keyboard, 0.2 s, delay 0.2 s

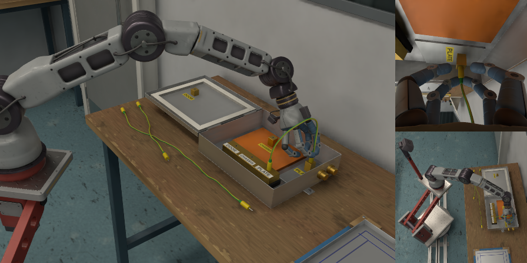R 328 696 989, 40 82 -40, 69 1 72, 30, tips 18 -23 130, 18 23 131, -18 9 143, -18 -8 143. Base. Camera 758, 1 54 84, 100 -2 0

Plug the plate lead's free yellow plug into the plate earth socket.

> f1 middle 0 5 5
